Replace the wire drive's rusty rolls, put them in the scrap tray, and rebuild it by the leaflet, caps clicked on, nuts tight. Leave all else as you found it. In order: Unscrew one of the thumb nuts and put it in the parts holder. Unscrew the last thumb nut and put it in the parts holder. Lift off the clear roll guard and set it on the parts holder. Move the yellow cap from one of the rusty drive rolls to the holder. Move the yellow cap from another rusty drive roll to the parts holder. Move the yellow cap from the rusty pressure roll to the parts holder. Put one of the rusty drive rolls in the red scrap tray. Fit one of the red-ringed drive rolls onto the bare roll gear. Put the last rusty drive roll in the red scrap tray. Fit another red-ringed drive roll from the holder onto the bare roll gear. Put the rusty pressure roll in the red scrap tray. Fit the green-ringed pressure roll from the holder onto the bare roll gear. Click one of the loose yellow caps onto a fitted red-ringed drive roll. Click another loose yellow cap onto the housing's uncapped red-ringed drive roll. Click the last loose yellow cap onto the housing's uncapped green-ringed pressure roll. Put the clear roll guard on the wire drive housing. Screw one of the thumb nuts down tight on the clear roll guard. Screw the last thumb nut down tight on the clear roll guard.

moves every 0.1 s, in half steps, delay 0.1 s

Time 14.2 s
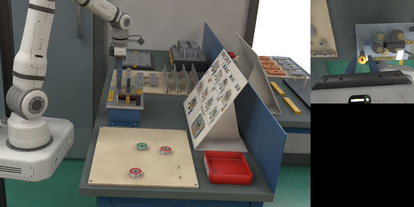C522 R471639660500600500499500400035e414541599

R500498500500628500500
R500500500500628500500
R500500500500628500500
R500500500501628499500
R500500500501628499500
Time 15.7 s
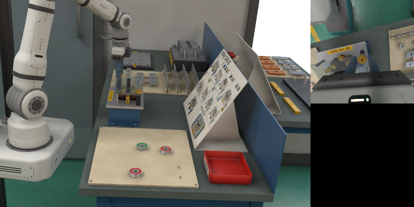C522 R471639660500600500522500598035e414541599

R500500500501630499500
R500500500501630499500
R500500500501628499500
R500500500500624500500
R500500500500614500465
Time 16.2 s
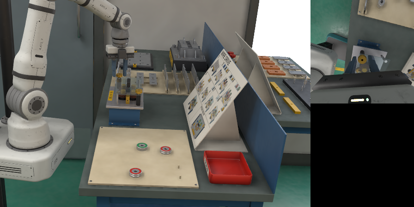C522 R471639660500600500598500522035e414541599

R500500500500574500500
R500498500501530499500
hold
R500498500500500500500
hold
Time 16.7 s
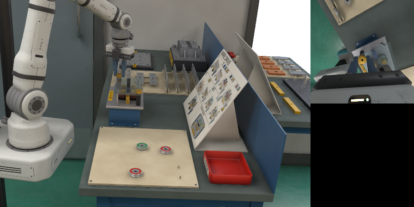C522 R471639660500600500595500468025e414541599

R500498500500492500500
R500498500500454500500
R500498500500410500500
R500498500500382500500
R500498500500374500500
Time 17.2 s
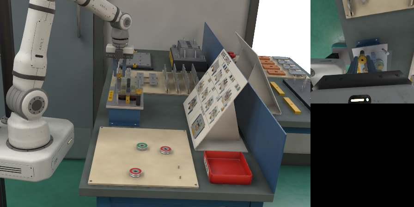C522 R471639660500600500600500509025e414541599

R500498500499372501500
R500498500499372501500
R500498500499372501500
R500498500499372501500
R500498500499370501500
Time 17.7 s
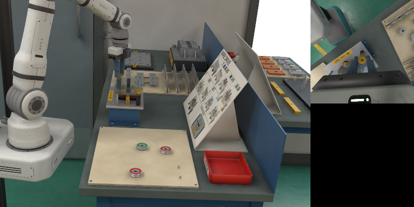C522 R471639660500600500536500593025e414541599

R500498500499370501500
R500498500499372501500
R500498500497372500500
R501498501497372500500
R501498501499370499500
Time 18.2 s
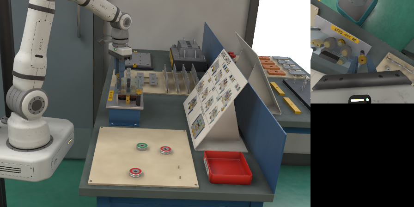C522 R471639660500600500431500573025e414541599

R501498501500370500500
R501498501500372500500
R501498501500372500500
R500498500500372500500
R500498500500372500500
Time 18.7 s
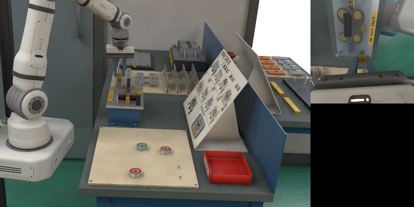C522 R471639660500600500405500470025e414541599

R500498500500372500500
R500498500500370500500
R500498500499370501500
R500498500497374500500
R500498500499386499510
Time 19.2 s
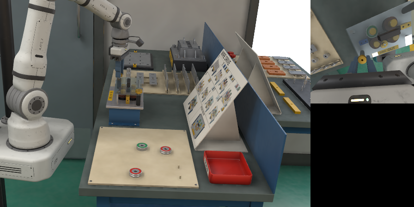C522 R471639660500600500486500401025e414541599

R500498500500426500500
hold
hold
R500502500500508500500
R500500500500546500500
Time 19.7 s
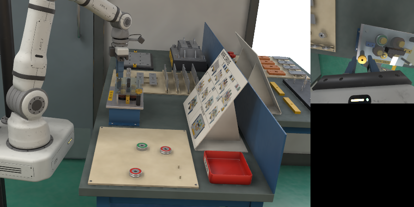C522 R471639660500600500529500404035e414541599

R500500500500590500500
R500500500500618500500
R500500500500626500500
R500500500500628500500
R500500500500628500500
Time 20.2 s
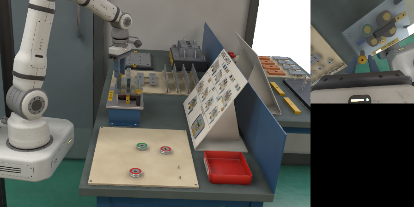C522 R471639660500600500447500415035e414541599

R500500500500628500500
R500498500500628500500
R500498500500630500500
R499500499500630500500
R500500500500628500500
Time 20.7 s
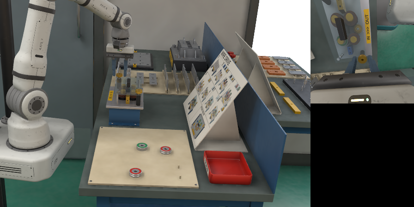C522 R471639660500600500401500512035e414541599

R500500500501628499500
R500500500500628497500
R499500499500628500500
R500500500500628500500
R500500500500628500500
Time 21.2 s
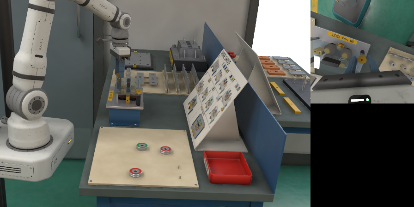C522 R471639660500600500467500594035e414541599

R500498500501628499500
R500498500501628499500
R500500500501630499500
R500500500500630500500
R500500500500628500500
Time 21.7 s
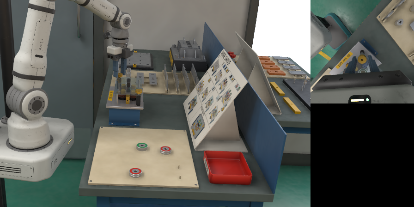C522 R471639660500600500571500570035e414541599

R500500500501628499500
R500500500501626499500
R500498500501614499465
R500498500500574500500
R500500500
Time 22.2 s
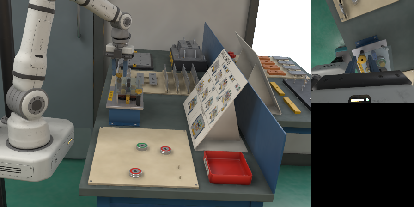C522 R471639660500600500596500474030e414541599

hold
hold
hold
R500500500500454500500
R500500500500406500500
R500500500500378500500
